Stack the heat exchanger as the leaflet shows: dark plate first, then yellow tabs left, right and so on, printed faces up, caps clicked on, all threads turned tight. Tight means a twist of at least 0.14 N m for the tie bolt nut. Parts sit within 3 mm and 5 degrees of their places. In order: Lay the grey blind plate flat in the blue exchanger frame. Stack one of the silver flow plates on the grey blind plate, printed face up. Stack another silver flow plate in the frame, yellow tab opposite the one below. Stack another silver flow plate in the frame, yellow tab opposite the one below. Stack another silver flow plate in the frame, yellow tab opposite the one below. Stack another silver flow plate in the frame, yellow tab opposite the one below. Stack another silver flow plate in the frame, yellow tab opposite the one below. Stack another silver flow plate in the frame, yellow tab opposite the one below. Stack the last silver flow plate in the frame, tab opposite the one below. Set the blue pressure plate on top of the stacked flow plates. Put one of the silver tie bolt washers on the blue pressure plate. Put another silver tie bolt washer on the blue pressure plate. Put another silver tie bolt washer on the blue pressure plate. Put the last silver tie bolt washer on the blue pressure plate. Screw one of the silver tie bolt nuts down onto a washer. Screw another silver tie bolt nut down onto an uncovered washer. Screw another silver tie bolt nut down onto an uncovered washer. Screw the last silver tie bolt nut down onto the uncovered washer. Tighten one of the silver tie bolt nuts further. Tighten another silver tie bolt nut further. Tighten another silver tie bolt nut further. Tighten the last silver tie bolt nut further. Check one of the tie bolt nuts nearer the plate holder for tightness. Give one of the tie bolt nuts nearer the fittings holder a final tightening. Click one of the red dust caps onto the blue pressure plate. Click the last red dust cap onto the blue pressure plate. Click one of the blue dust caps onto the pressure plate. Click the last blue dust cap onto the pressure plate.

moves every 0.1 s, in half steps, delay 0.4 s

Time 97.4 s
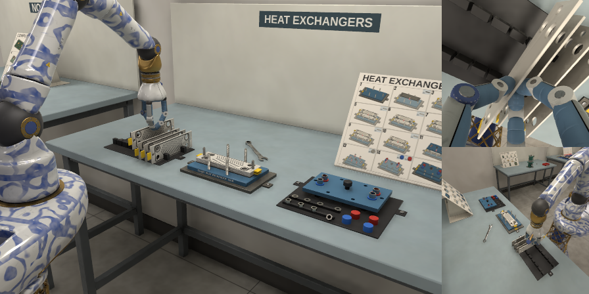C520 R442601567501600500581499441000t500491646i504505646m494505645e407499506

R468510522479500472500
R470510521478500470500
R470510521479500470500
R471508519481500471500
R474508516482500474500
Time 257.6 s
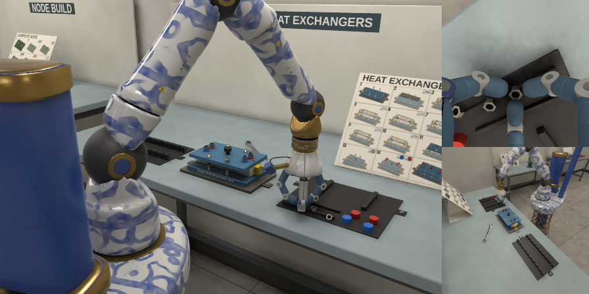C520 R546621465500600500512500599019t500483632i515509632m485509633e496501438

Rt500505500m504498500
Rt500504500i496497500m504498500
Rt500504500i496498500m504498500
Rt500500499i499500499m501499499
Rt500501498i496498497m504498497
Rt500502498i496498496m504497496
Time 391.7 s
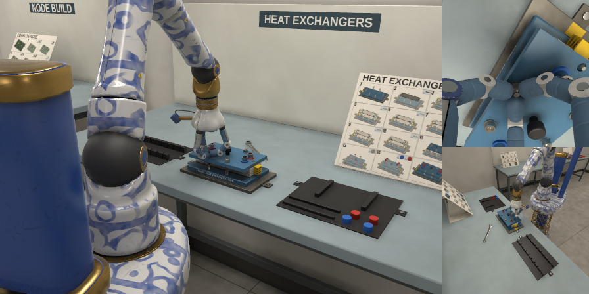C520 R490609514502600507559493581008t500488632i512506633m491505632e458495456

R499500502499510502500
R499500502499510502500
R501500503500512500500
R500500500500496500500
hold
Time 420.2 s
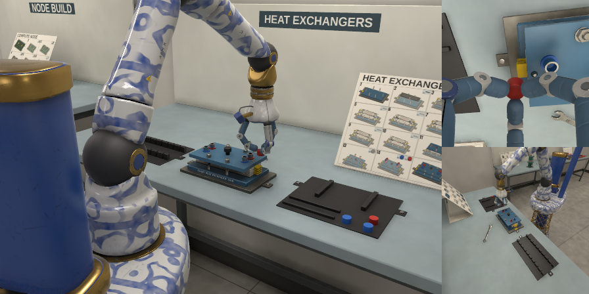C520 R522600504501600500469501595015t500484633i514508632m487507632e473497454

R430502563502494501500
R447504546501494503500
R464504531501496503500
R481504516
R493502506500498500500
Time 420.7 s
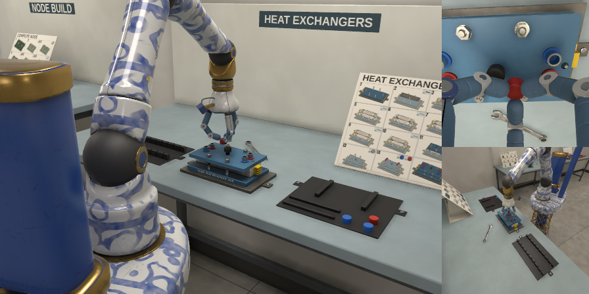C520 R498600526501600500463501593015t500484633i514508632m487507632e465499462

hold
hold
hold
R502508501t500504498i497497498m502497498
R504514501
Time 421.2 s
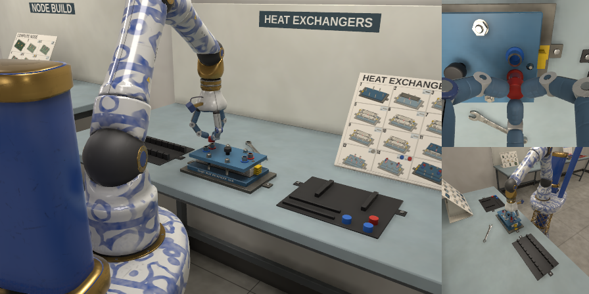C520 R491601532500600499460501592015t500484633i514508632m487507632e463502466

R504516501t500504497
R500514500i497496498
R500514500
R500516500
R500518500
R500520500
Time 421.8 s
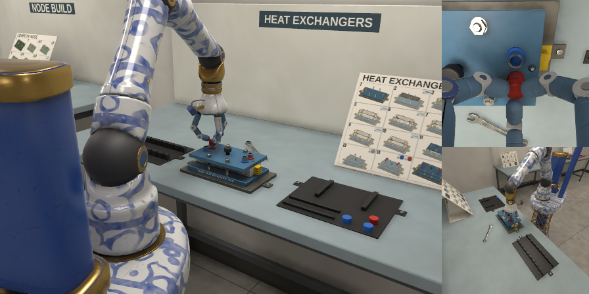C520 R492604532500600500460501592015t500484633i514508632m486507632e463503467

R500520500
Rt500504499i495498498m504499498
hold
hold
R500508500t500502500i498499500m502499500
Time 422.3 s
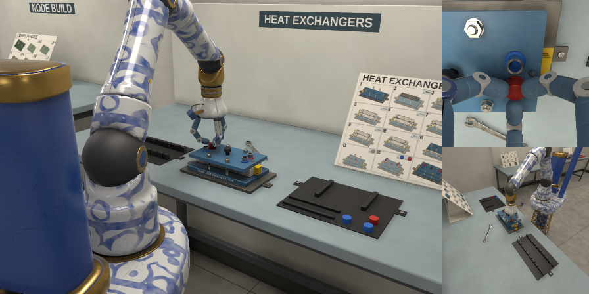C520 R492606532500600500460500592016t500484631i514507631m486506631e464503468

R500502500t500500501i500499500m500499500
R500498500t500499500i501500500m499500500
R500494500t500498500i502501500m498501500
R500490500t500497500i502501500m497502500
R501486498t500497499i502501500
R500484500t500497501i502502501m497502501
R505482498i502502501m498502501
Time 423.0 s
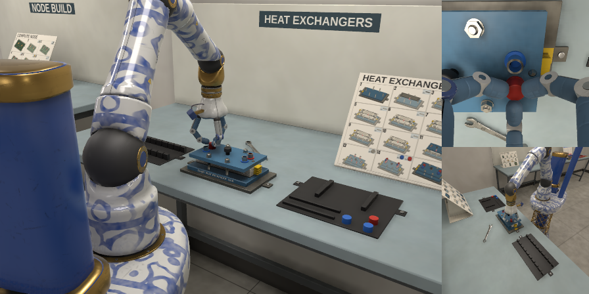C520 R492606532500600500460500592016t500484631i514508631m486507631e464503468

R523486481
R546492460m499502501
R570494437
R589492421
R599492414t500499500
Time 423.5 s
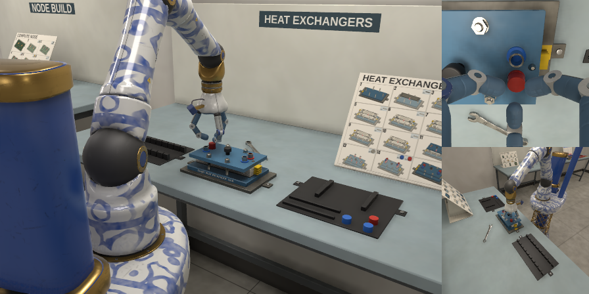C520 R492602532500600500460500592024t500479632i517510632m482509632e463502467

R602494411
R601496413
R602500411
R601502409
R600502411e536504484
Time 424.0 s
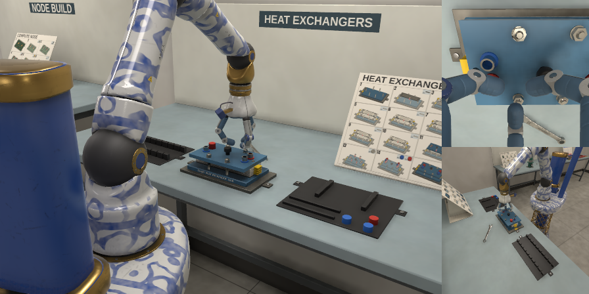C520 R514600513500600500460500592026t500479632i518510632m482511632e470498458

R602502411
R600504411499500497500
R600504411
R600504411
R602504411
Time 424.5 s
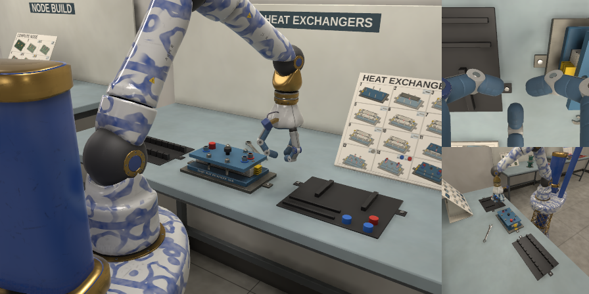C520 R541600488499600500460500592026t500478632i518510632m482511632e481498451

R599504414
R586512424
R571524436
R553540452
R537552467
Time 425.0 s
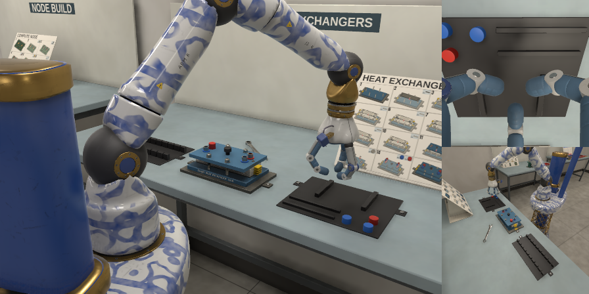C520 R567601464500600500460500592026t500478632i518510632m482511632e496503445

R523554479
R517546485
R510526491
R503510497
R500502500
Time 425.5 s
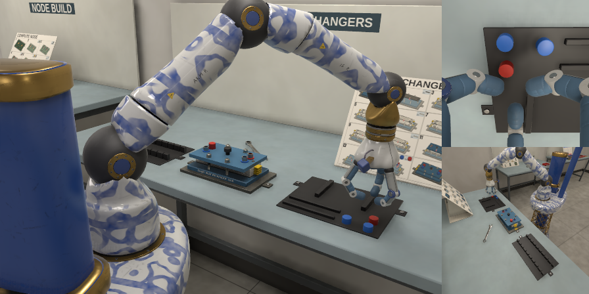C520 R583611450500600500460500592026t500478632i518510632m482511632e510513441

hold
R500500500
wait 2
R500510500
R500522500
R500524500
R500518500
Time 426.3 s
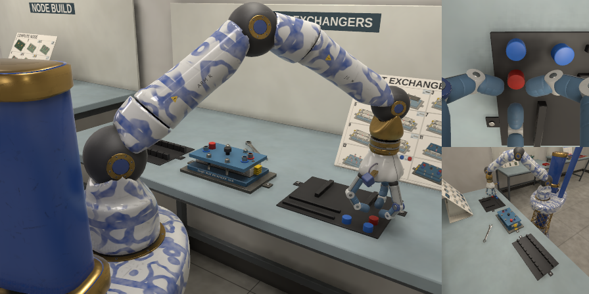C520 R585616449500600500460500592026t500478632i518510632m482511632e513517441

R500510500
hold
hold
hold
Rt500505500i496498500m504498500
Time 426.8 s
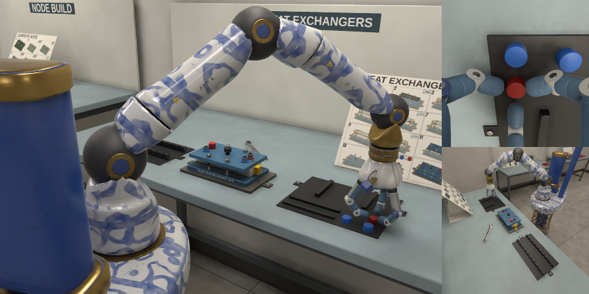C520 R585621449500600500460500592026t500478632i518510632m482511632e514519441

hold
Rt500505500m504497500
Rt500504500i496498500m504497500
Ri496498500m504497500
Rt500500499i499499499m501499499
Rt500502498i496497497m504498497
